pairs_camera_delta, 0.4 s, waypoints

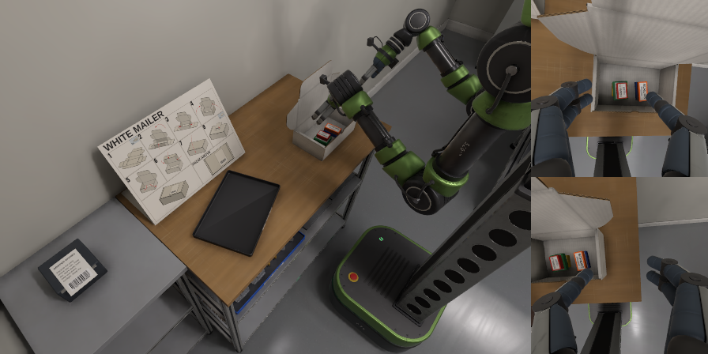R 374 -367 1212, -30 39 87, 64 -60 48, 75, tips 0 -47 146, 12 46 147, -12 46 147. L 207 -226 1124, -25 28 93, 67 -64 37, 76, tips 0 47 146, 12 -46 146, -12 -46 147. Base. Camera 929, 1 -61 -79

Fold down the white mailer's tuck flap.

R: position x=-1 y=+1 z=+0 grip=+1 thumb thumb_x=+0 thumb_y=+0 thumb_z=+0 index index_x=+0 index_y=+1 index_z=+0 middle middle_x=+0 middle_y=+0 middle_z=+0 | L: position x=-24 y=-34 z=-85 rotation rx=+22.3 ry=-5.3 rz=+17.0 grip=+1 thumb thumb_x=+0 thumb_y=+0 thumb_z=-1 index index_x=+0 index_y=+0 index_z=+0 middle middle_x=+0 middle_y=+0 middle_z=-1
